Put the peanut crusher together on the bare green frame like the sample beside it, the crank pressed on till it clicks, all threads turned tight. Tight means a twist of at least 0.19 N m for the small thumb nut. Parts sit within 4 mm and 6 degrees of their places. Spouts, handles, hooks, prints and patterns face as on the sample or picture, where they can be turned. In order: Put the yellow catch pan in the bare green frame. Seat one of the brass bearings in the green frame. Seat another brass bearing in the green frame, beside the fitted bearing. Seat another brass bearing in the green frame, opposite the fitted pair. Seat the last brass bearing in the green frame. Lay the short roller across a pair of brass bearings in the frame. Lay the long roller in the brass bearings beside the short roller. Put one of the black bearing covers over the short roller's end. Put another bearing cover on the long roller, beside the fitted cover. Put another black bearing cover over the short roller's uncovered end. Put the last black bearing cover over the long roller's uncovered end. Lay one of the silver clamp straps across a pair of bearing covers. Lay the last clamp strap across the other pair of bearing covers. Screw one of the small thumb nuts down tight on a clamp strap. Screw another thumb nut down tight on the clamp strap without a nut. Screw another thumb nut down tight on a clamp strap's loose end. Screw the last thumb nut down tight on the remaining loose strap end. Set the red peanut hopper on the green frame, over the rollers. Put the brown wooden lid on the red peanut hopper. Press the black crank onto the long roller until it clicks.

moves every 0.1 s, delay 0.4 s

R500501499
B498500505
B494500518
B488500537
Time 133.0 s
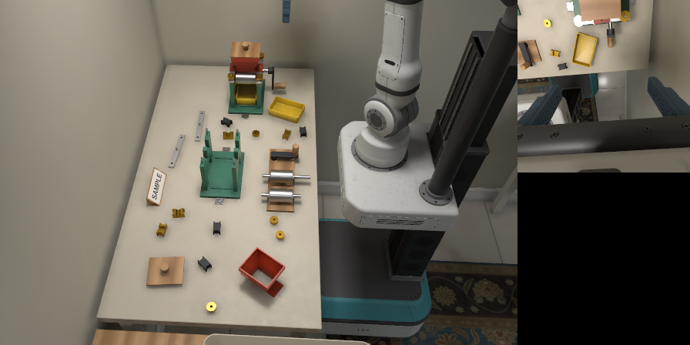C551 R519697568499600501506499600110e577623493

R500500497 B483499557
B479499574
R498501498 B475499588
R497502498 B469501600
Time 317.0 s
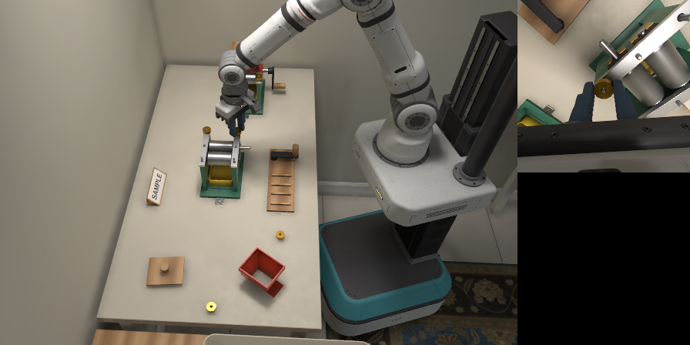C551 R482751494500600500432500426024e554634487

R499501498501555500500
R499501498501555500500
R499501498500555500500
R499501498500555500500
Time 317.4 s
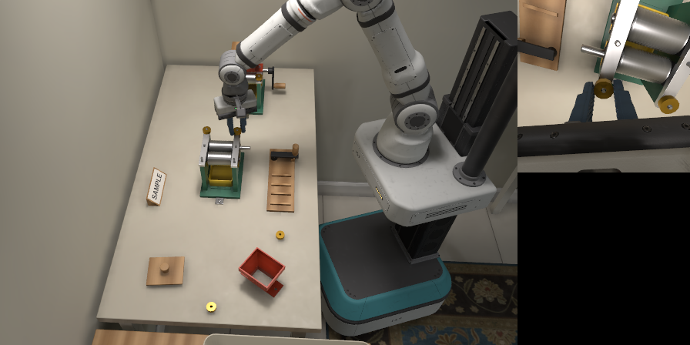C551 R482751494500600500401500490024e554634487

R498501498501554500500
R498501498501554500500
R498501498501555500500
R498501498501555500500
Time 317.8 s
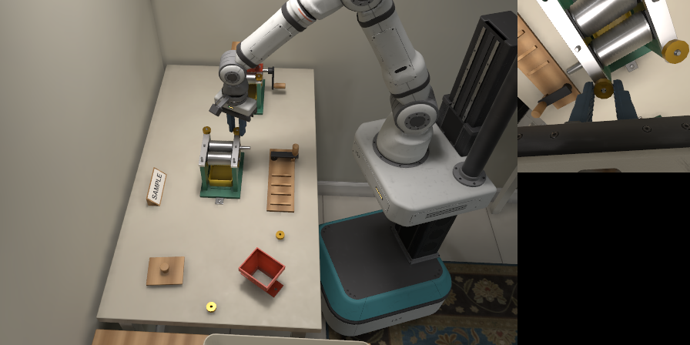C551 R482751494500600500424500565024e554634487

R498501499501554500500
R498501499501554500500
R498501499501555500500
R498501499501555500500
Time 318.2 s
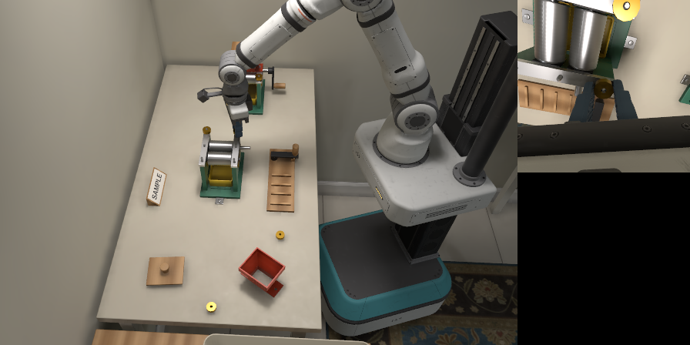C551 R482751494500600500494500600024e554635487

R498501499502555500500
R498501499502554500500
R498501499501554500500
R499501499501555500500
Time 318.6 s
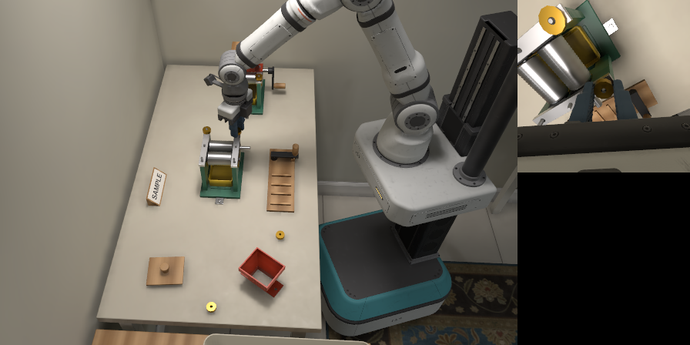C551 R482751494500600499568501574023e554635488

R499501499501555500500
R499501499501554499500
R499501499501554499500
R499501499501555499500
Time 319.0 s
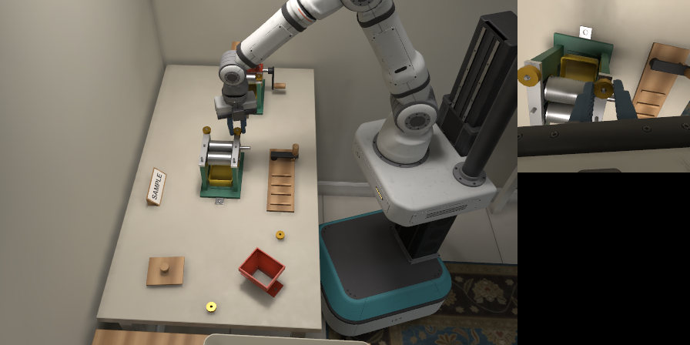C551 R482751494500600500600500502024e554634487

R499501499501555500500
R499501499501551500510
R499501499501532500508
R499501499501512500500
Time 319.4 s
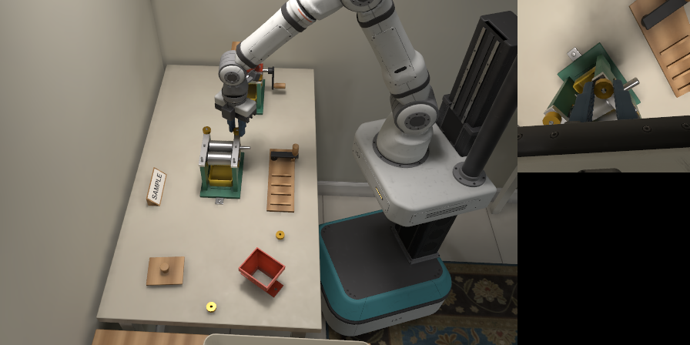C551 R482751494500600500571500429024e554635487

hold
R500502498500496500500
R500502498500475500500
R500502499500453500500
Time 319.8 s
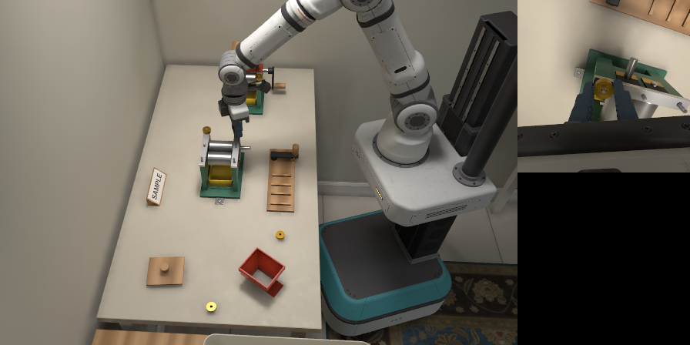C551 R482751494500600500529500404032e554635487

R499501499500443500500
R499501499500442500500
R500501499500441499500
R500502498500441499500
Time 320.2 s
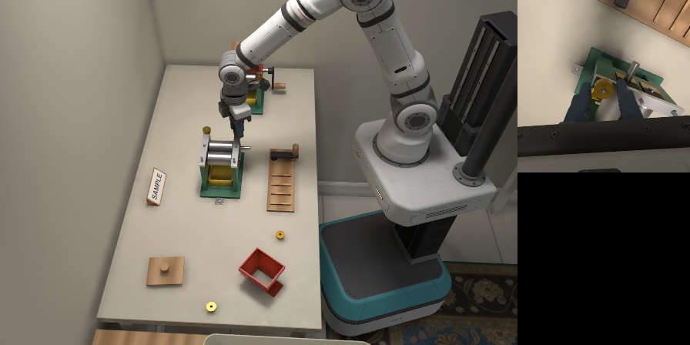C551 R482751494500600500560500420032e554634487

R499502498499441500500
R499502499499441500500
R500501499500441500500
R499501498500441500500
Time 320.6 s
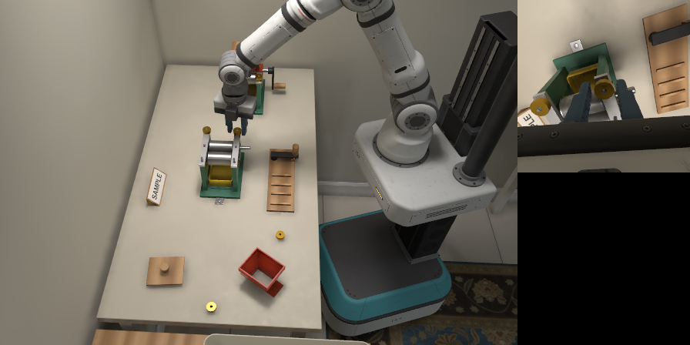C551 R482751494500600500600500494032e554635487

R499501498500441500500
R499502499500441500500
R500502499500441500500
R500502499500441499500
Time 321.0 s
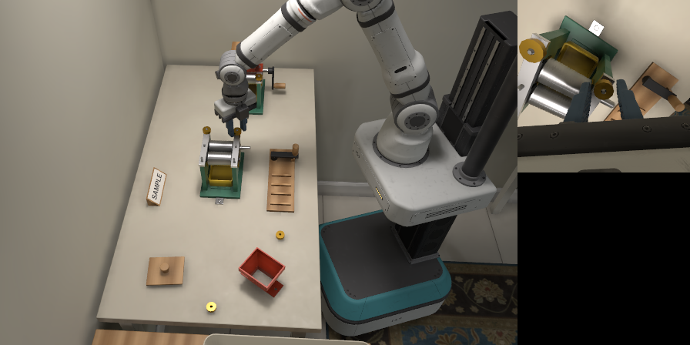C551 R482751494500600500569500573032e554634487

R499501499500441499500
R499501498500441500500
R499501498499441500500
R500501498500441500500
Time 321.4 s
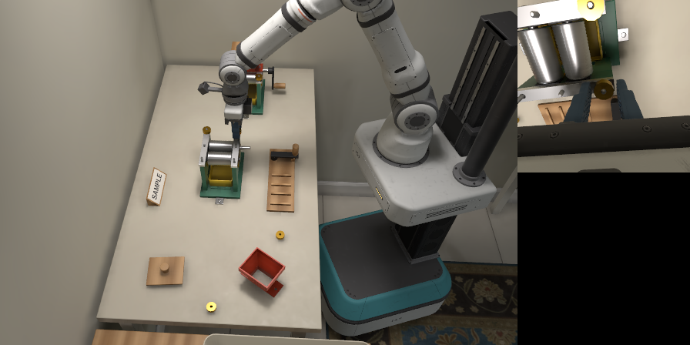C551 R482751494500600500488500599032e554634487

R499502499500441500500
R499502499500441500500
R499501499500441500500
R500501499500441500500
